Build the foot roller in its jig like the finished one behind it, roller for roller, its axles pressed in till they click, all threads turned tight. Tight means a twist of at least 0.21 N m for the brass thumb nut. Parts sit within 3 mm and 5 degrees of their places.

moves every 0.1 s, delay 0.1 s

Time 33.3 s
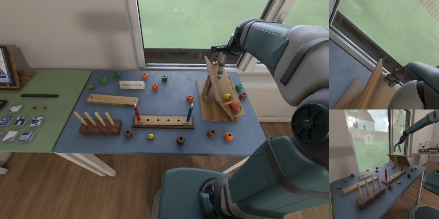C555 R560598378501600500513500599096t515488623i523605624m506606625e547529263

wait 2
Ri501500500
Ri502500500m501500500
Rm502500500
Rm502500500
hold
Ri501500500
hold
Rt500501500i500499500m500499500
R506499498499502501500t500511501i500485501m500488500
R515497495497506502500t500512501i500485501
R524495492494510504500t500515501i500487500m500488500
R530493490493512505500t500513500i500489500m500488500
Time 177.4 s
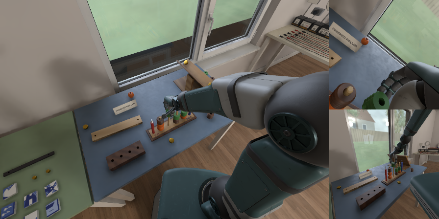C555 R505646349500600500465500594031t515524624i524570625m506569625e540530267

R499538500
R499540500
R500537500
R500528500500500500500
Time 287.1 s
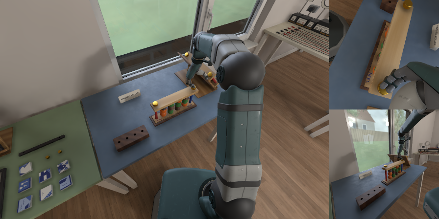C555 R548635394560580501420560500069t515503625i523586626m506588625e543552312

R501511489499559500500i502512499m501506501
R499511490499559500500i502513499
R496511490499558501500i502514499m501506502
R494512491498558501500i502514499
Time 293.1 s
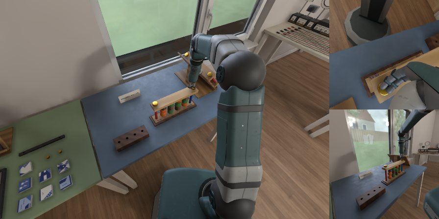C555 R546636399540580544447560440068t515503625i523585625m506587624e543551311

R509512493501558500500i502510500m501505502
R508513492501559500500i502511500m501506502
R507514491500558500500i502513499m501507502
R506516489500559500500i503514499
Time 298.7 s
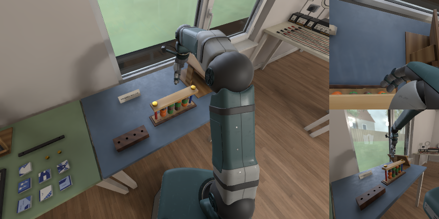C555 R513627386497580440504560580073t515503625i524590625m506591625e535550309

R479502489500444500500
R480502488500443500500
R480501487500443500500
R481501487500444500500
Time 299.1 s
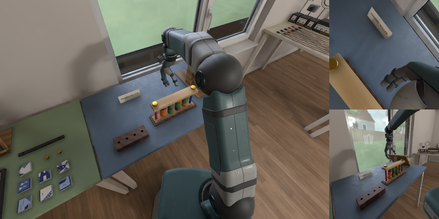C555 R506628382542580458444560557073t515503625i524590625m506591625e529551308

R482502486500444500500
R483502486500444500500
R484502485500444500500
R485502486500444500500
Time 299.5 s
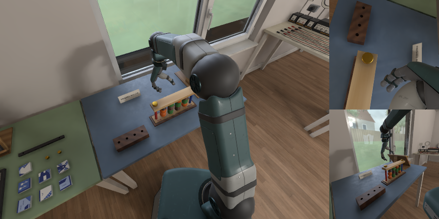C555 R499629378560580502420560498073t515503625i524590625m506591625e525548303

R485502486500443500500
R486503486500444500500
R487503486499444499500
R488502488499444499500
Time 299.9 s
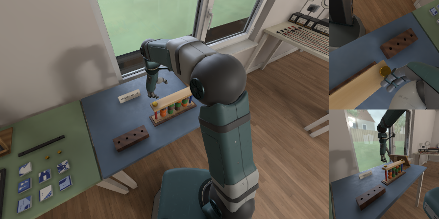C555 R492630374539580546448560440073t515503625i524590625m506591625e523543296

R488502489500445500500
R489502490500449500500
R490502492500457500500
R492502495500467500500
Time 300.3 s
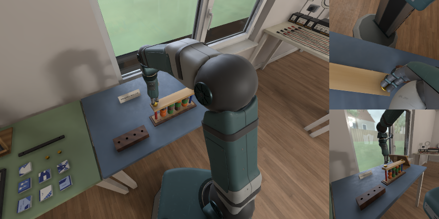C555 R486631370497580560504560420073t515503625i524590625m506591625e524540290

R495502497500477500500
R497501498500485500500
R498500499500492500500
R499500499500496500500
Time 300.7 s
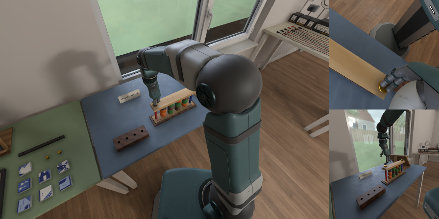C555 R483631368478580556529560425073t515503625i524590625m506591625e524539288

hold
hold
hold
R501504500
R501508501500502500500
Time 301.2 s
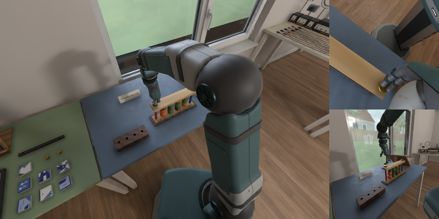C555 R482632368477580556530560426073t515503625i524590625m506591625e524539288

R503512502500512500500
R504513503500524500500
R507512503500540500500
R509511504500551500500i501506500m501503501
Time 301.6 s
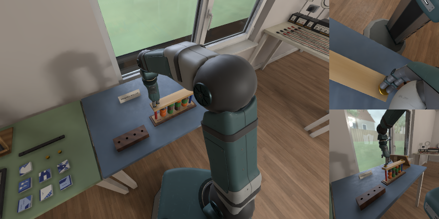C555 R484634369492580559512560421067t515503625i523584625m506587624e523540290

R511510502501557500500i501508500m501505501
R511510501501558501500i501510500m501506502
R511510499502559501500i501511500m501506502
R511511497501559501500i501511500m501506502
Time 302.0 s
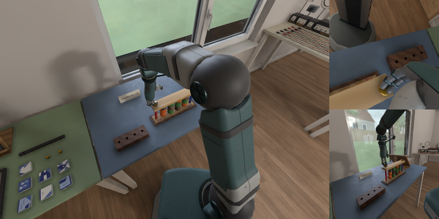C555 R490634367538580547451560437068t515503625i523585625m506588624e522541293

R509511495501559500500i501512500
R508512494500559500500i501512499m501506502
R506512493500559500500i501513499
R505512491500560500500i500514498
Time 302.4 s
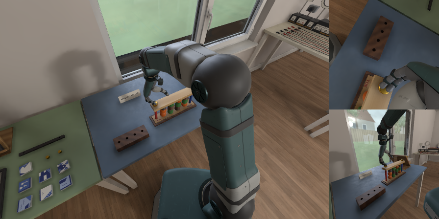C555 R492634363559580510421560487069t515503625i524586626m507590625e523542293

R502512491499559500500m499506502
R500512491498559500500i499515498
R498512492497558500500i499516498
R496512493497558500500i498517498m498506502
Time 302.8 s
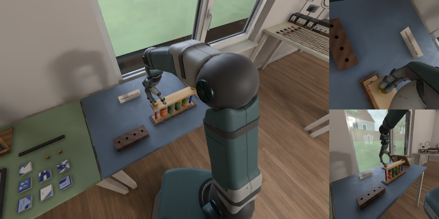C555 R490634356542582460442558558069t515503625i525586626m508589625e525540292

R494511495497558499500i498518497m498507501
R493511496496558499500i498519497
R493511499496558499500m498508501
R492511500496558499500i499520497m498509501
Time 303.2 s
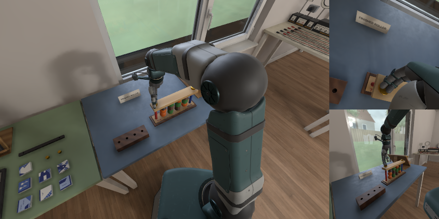C555 R484634354497582442501558582069t515503625i523587626m507588625e527539290

R492511502496557499500
R493511503496556499500i500521496m499510501
R494512505496556499500
R495512506497556499500i501522496
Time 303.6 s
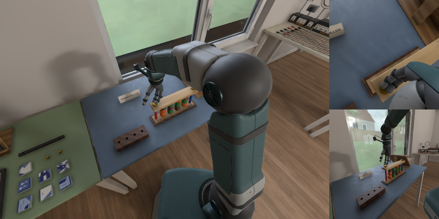C555 R479634357454580462559560555070t515503625i522587626m506589625e527538288

R496512507497556499500i501522496m500511501
R497512508497556499500i502523496
R499512509498556499500
R501513509499556500500i502523495m500511500
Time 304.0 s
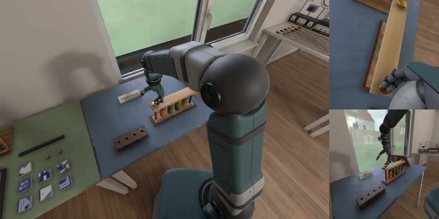C555 R478634362440580504580560495071t515503625i523588626m506590626e526538288

R503513509499556500500m500510500
R504512508499553500500i503523495
R503507505500534500500i503523495
R502501500500510500500i503523495
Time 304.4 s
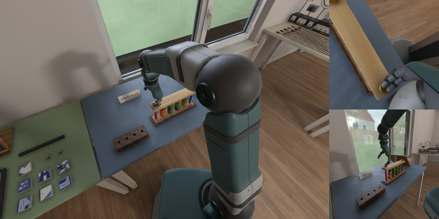C555 R480634367456580541558560445072t515503625i523589625m506591625e524539289

R499496496501480500500
R496494493501456501500m500505500
R496496492501445501500i503512497m500499500
R497498491501443501500i500495502m500493500
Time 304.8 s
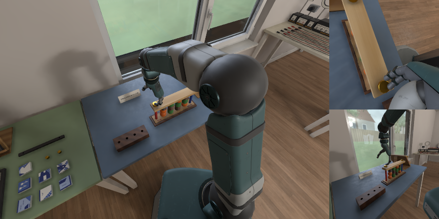C555 R479631364446580526572560465086t515503625i525610621m506599626e525538287

R499500490500443500500i498483504m500492500
R501500490500443500500i498482504
R503500491500443500500i499487502
R505500491500443500500
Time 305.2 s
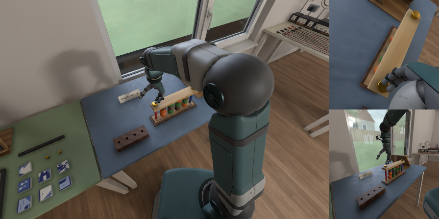C555 R478631358444580477574560530074t515503625i524594625m506591626e527538286

R507500492500444500500
R508500494500444500500m500499500
R509501496500443500500
R510501498500442500500
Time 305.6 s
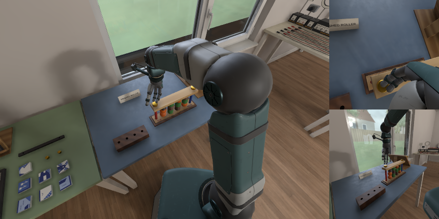C555 R483631354479580443529560574072t515503625i524590626m506591626e527538288

R511500500501442500500
R511500502500441500500
R510500504500441500500
R508500506500441500500
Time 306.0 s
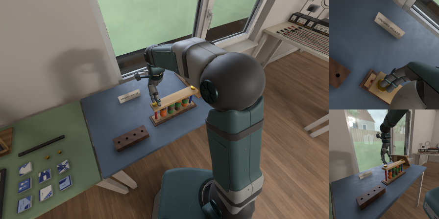C555 R489631355528580447463560570072t515503625i524590626m506590626e526539290

R507500507500441500500
R505501508500441500500
R503501510500440500500
R501501511500439500500
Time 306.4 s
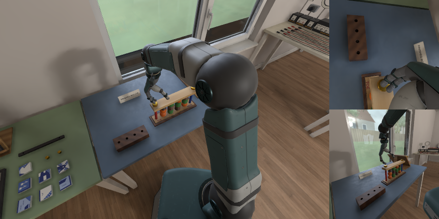C555 R493631359559580487422560518072t515503625i524590626m506590626e525541291

R499501510500439500500
R497501510500440500500
R494501509500440500500
R493502507500440500500
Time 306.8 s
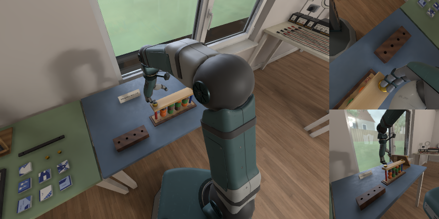C555 R492632366547580537437560451072t515503625i524590626m506590626e524541291

R491502505500440500500
R490501504500440500500
R490502501500441500500
R490502499500445500500
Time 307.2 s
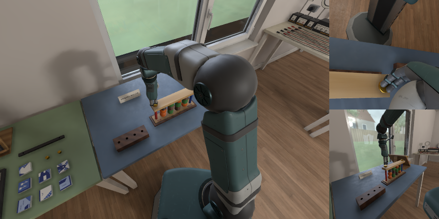C555 R486632369502580560497560420072t515503625i524590626m506590626e524540290

R494501499500465500500
R498500500500486500500
hold
hold
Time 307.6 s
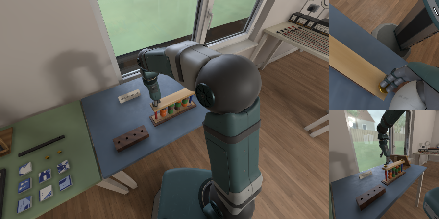C555 R483633368477580556530560426072t515503625i524590626m506590626e524539288

R502508501500513500500
R504515503500526500500
R507513503500540500500
R509511503500551500500i500506500
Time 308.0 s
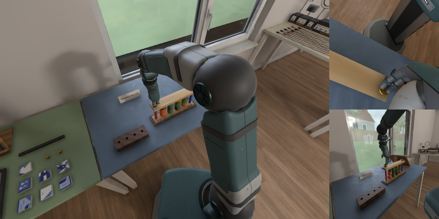C555 R484635369492580559511560421067t515503625i523584626m506586625e523540290

R511510502500557500500i501509500m501505501
R512510500501559500500i501511500m501507501
R511510498501558501500i501512499m501507501
R510511497501559501500i501512499
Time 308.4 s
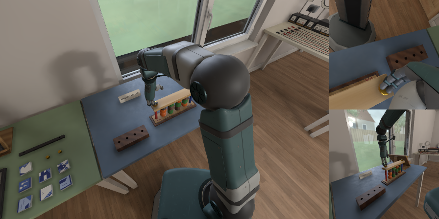C555 R490635367538580546451560437068t515503625i523585626m506588624e522542293

R509511495501559500500i502513499m501506502
R507511493501559500500i501513499m500506502
R505511492500559500500i501514499m500506502
R504512491499559500500
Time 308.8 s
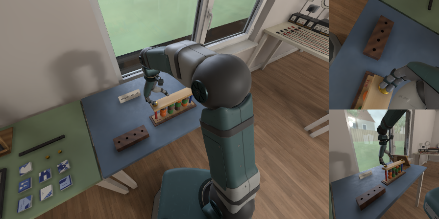C555 R492634362560580504420560495069t515503625i524586626m507589625e523542293

R501512491499559500500i500515498m499506502
R499512492499559500500i500516498m498506502
R497511493498559500500m498507502
R496511494497559500500i499518498
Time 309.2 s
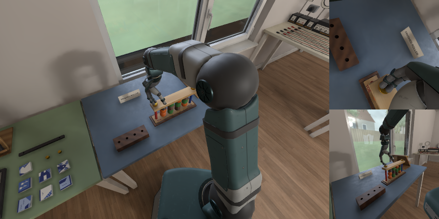C555 R490635356542581460442558558069t515503625i525586626m508589625e525540292

R494511495497558499500i499519497m498508501
R493511497496557499500i499520497m497509501
R492511499496557499500
R492511500496558499500i499521496m498510501
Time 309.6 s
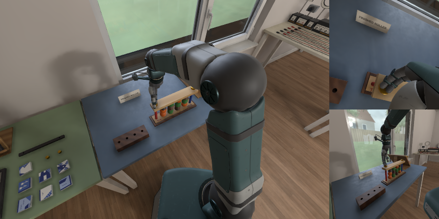C555 R484635354498581442501558581069t515503625i524586626m507588625e526539290

R493511502497557499500i500522496m498510501
R493511504497556499500i500522496m498511501
R494512506497556499500i500522496
R495512507497556499500i501523496m499511501
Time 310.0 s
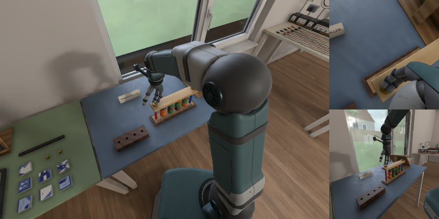C555 R479634357454580461558560555070t515503625i523587625m506589625e527538288

R497512508497556499500
R498512508497557499500i502524495m500512501
R500512509498556499500
R502513509498556500500i503524495
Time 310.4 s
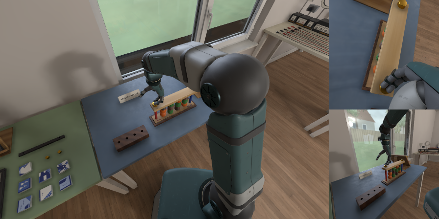C555 R477634363440580505579561495071t515503625i523588625m506590625e526538288

R504513508499557500500
R505512508499553500500i503524495m500511501
R504507504500534500500
R501501500500510500500i503524494m500511500
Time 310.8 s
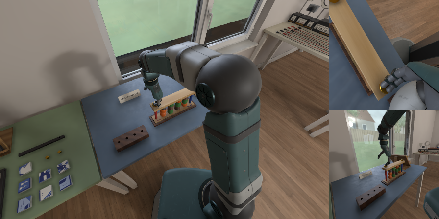C555 R480634367459580544555560441072t515503625i523590626m506591626e524539289

R498496495500480500500i503523494
R496495493501456501500i503519495m500506500
R497497492501445501500i503511497m500500499
R498499491501443501500i501495502m500492500
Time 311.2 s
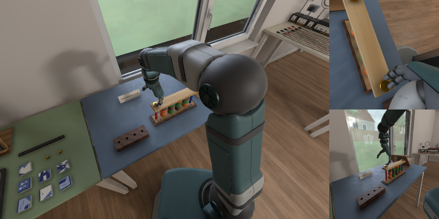C555 R479632365446580526572560465088t515503625i526611621m506600626e525538287

R499499490500443500500i498482505m500491500
R500500490500443500500i498481504m500493500
R503501490500443500500i498486502
R505501491500443500500
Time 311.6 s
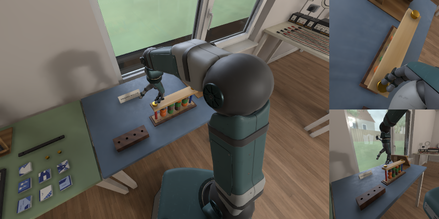C555 R478631358444580477574560530074t515503625i525594625m506591626e527538286

R507500492500443500500
R508500494500443500500
R509500496500443500500
R510500498500443500500
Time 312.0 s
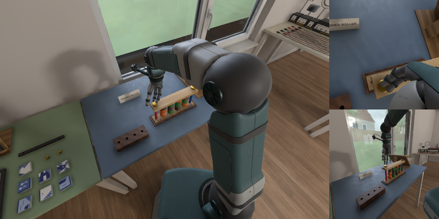C555 R483631354479580443528560575072t515503625i524590625m506591625e527538288

R511500500500442500500
R511500502500442500500
R510501504500441500500
R508500506500440500500
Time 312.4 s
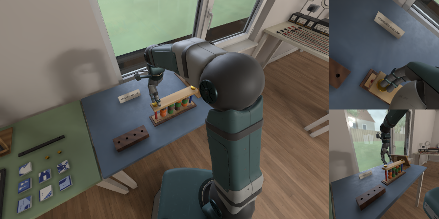C555 R489631354528580447463560571072t515503625i524590625m506591625e526539290

R507500507500440500500
R505500509500441500500
R503501510500441500500
R501501510500440500500
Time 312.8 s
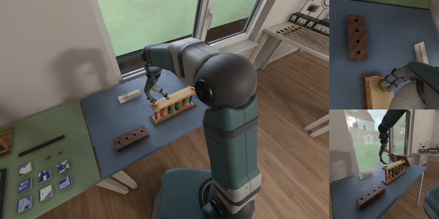C555 R493631360559580487422560517072t515503625i524590625m506591625e525541292

R499501510500440500500
R497501510500440500500
R494502509500440500500
R493502507500440500500
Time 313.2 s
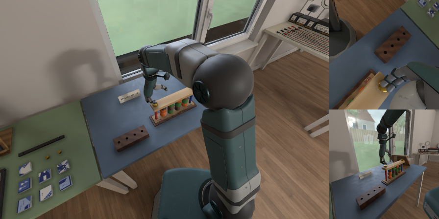C555 R491632366547580537437560451072t515503625i524590625m506591625e524541291

R491502505500440500500
R490501504500441500500
R490502501500441500500
R491502499500445500500
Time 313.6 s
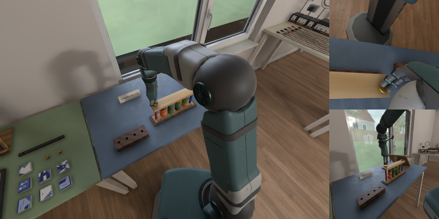C555 R486633369502580560497560420072t515503625i524590625m506591625e524540290

R494501499500465500500
R497500500500486500500
hold
hold
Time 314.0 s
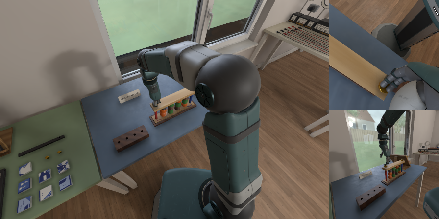C555 R483633368477580556530560426072t515503625i524590625m506591625e524539289

R503508501500512500500
R505515503500526500500
R507513503500540500500
R509511503500551500500i501505500
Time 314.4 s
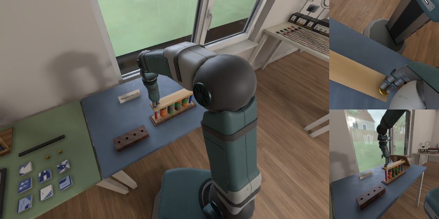C555 R484635369492580559511560421067t515503625i523584625m506587624e523540291

R511510502501557500500i501508500m501505501
R511510501501558500500i501510500m501506501
R511510498501558501500i501511500m501507502
R510510497501559501500i501511500
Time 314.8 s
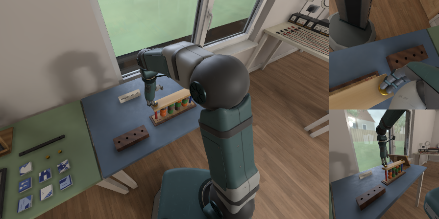C555 R490635367538580547451560437068t515503625i523585625m506588624e522542293

R509511495501559500500i501512500m501507502
R508511493500559500500i501512499
R506512492500559500500i501513499
R504512491500559500500i501514498m500506501
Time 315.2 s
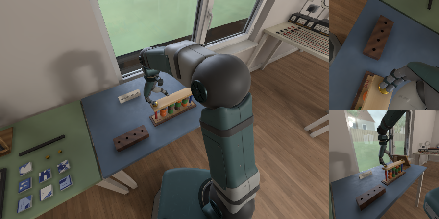C555 R492635362560580504420560496069t515503625i524586626m507589625e523542293

R501512491499559500500i500515498
R499512491498559500500m499506501
R497511492498559500500i500516498
R496511493497558500500i499518498m498508502
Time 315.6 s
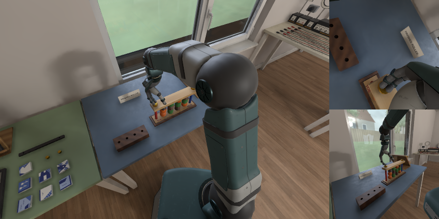C555 R490635356542581460442558557069t515503625i525586626m508589625e525541292

R494511495497558499500
R492511496496558499500i499519497
R492511498496558499500i499520497
R492511500496557499500i500521496m499509501
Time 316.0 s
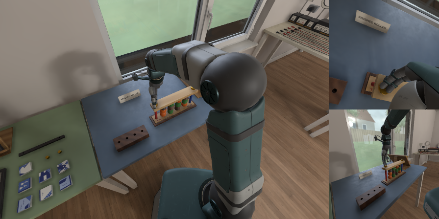C555 R484635354497582442502558582069t515503625i523586626m506588625e526539290

R492511502496556499500i500521496m499510501
R493512504497556499500i500522496
R494512506497556499500i501522496
R494512507497557499500i501523496m500511501
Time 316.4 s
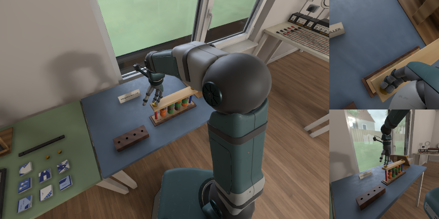C555 R479635357454580461558560555069t515503625i523587626m506588625e527538288

R496512508497556499500i501523495
R497512509497556499500i501524495m500511501
R499512509498556499500i502524495
R502513509499556500500m501511501
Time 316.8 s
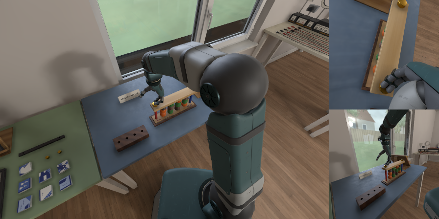C555 R477634362440580499580560503071t515503625i523588625m506590625e526538288

R504513509499556500500i502523495
R505512508499553500500i502524495
R504507505500534500500
R502500500501510500500i502524495
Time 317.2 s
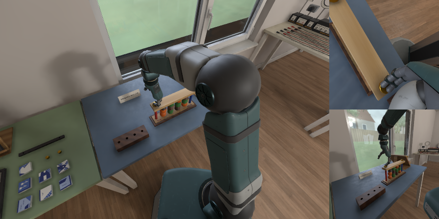C555 R480634367459580543555559441072t515503625i523589625m506591626e524539289

R499496496501480501500m501509500
R496495493501456501500
R496497492500445500500i503511497m500499499
R497499490500442500500i501495501m500492499
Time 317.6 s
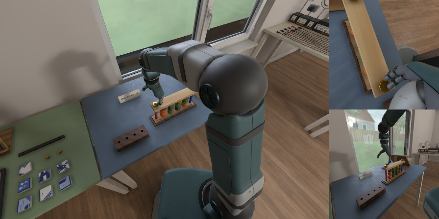C555 R479632364446580526572560465087t515503625i525611621m507600626e525538287

R499500489501443501500i499482504m500491499
R501500490501443501500i498481504
R504500491500444500500i499487502
R505500492500443500500
